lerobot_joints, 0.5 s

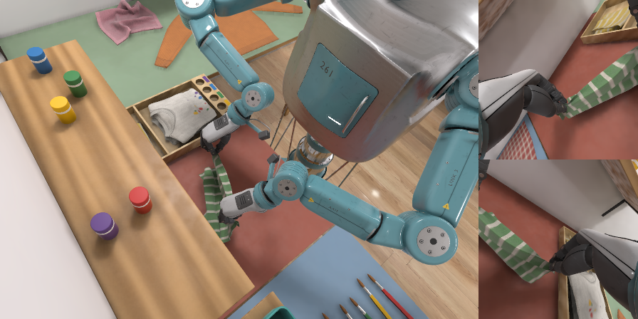R joints 82 28 -110 119 34 -94 124, 420 -118 133, 1 0 -100, 92 -39 1, 0, tips 15 40 125, 21 50 125, 6 50 126. L joints 57 31 -74 103 31 -66 49, 498 74 131, 1 0 -100, -92 39 -1, 0, tips 14 -39 125, 22 -51 126, 5 -51 126. Torso joints 351. Base. Camera 715 248 866, -39 -35 -85, -79 61 11
{"right_j1.pos": 82.0, "right_j2.pos": 27.5, "right_j3.pos": -110.3, "right_j4.pos": 119.4, "right_j5.pos": 33.7, "right_j6.pos": -94.1, "right_j7.pos": 123.9, "right_grip.pos": 0, "right_thumb_x.pos": 15.3, "right_thumb_y.pos": 40.3, "right_thumb_z.pos": 125.0, "right_index_x.pos": 21.4, "right_index_y.pos": 49.7, "right_index_z.pos": 125.5, "right_middle_x.pos": 6.4, "right_middle_y.pos": 49.8, "right_middle_z.pos": 125.6, "left_j1.pos": 57.4, "left_j2.pos": 31.5, "left_j3.pos": -73.6, "left_j4.pos": 103.2, "left_j5.pos": 30.6, "left_j6.pos": -65.9, "left_j7.pos": 49.1, "left_grip.pos": 0, "left_thumb_x.pos": 13.8, "left_thumb_y.pos": -39.3, "left_thumb_z.pos": 124.8, "left_index_x.pos": 21.6, "left_index_y.pos": -51.4, "left_index_z.pos": 125.6, "left_middle_x.pos": 4.8, "left_middle_y.pos": -50.6, "left_middle_z.pos": 125.5, "t1.pos": 351.3, "forward.pos": 0.0, "left.pos": 0.0, "turn_left.pos": 0.0}

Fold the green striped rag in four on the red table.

{"right_j1.pos": 87.8, "right_j2.pos": 29.5, "right_j3.pos": -108.6, "right_j4.pos": 120.9, "right_j5.pos": 36.8, "right_j6.pos": -91.6, "right_j7.pos": 117.6, "right_grip.pos": 0, "right_thumb_x.pos": 19.0, "right_thumb_y.pos": 71.6, "right_thumb_z.pos": 110.5, "right_index_x.pos": 18.2, "right_index_y.pos": 29.3, "right_index_z.pos": 115.7, "right_middle_x.pos": 5.1, "right_middle_y.pos": 39.4, "right_middle_z.pos": 119.8, "left_j1.pos": 60.0, "left_j2.pos": 32.0, "left_j3.pos": -70.8, "left_j4.pos": 107.1, "left_j5.pos": 31.5, "left_j6.pos": -72.2, "left_j7.pos": 52.3, "left_grip.pos": 0, "left_thumb_x.pos": 18.9, "left_thumb_y.pos": -70.6, "left_thumb_z.pos": 110.2, "left_index_x.pos": 18.9, "left_index_y.pos": -32.2, "left_index_z.pos": 115.7, "left_middle_x.pos": 5.0, "left_middle_y.pos": -40.7, "left_middle_z.pos": 119.8, "t1.pos": 351.8, "forward.pos": 0.0, "left.pos": 0.0, "turn_left.pos": 0.0}
